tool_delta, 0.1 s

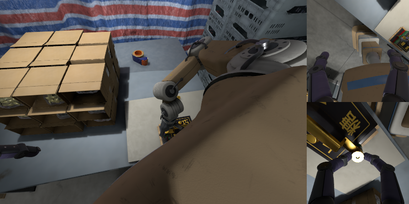R 68 630 238, -1 100 0, -60 0 -80, 21, tips 0 -19 145, 0 18 146. L -264 227 -7, 0 100 0, 67 0 74, 126, tips 0 75 146, 0 -74 147. Base. Head -48 56. Camera 775, 0 83 56, 100 0 0

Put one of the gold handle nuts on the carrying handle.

R500500501500500504487t500499500i500501500 L500500500
